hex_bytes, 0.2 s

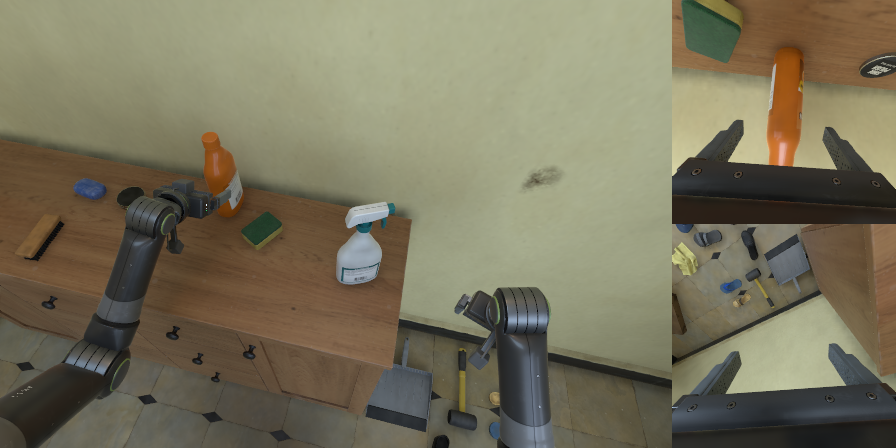R 325 710 270, 17 95 25, -82 0 57, 110. L -295 665 577, 16 56 81, -98 0 20, 100. Camera 826, 2 81 59, 100 -3 0

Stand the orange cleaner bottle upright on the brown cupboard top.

80080080080080080000078181397A83679B83717C
